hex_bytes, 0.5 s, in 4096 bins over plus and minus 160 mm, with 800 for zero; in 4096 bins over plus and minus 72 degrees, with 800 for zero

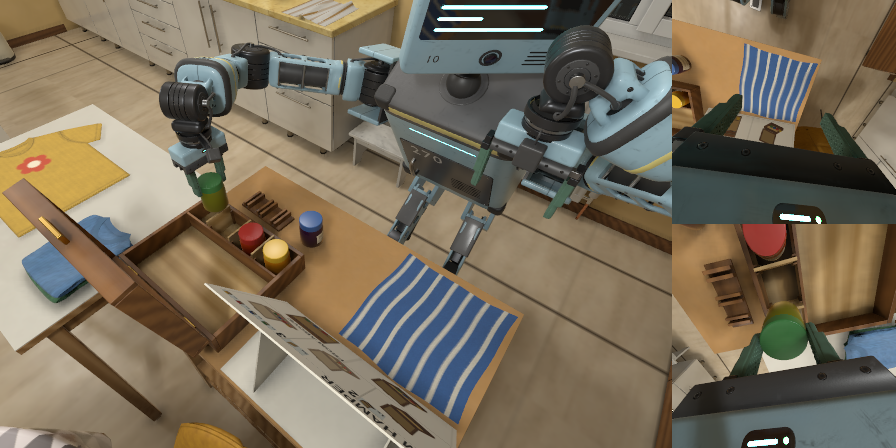R -285 590 650, -1 100 0, -62 -1 -78, 59. L 290 411 438, 0 100 0, 79 0 -62, 110. Base. Camera 757, 1 75 67, 100 -2 0

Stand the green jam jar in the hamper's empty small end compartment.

6757FC8C68008008008E2800800800800800800000800800800
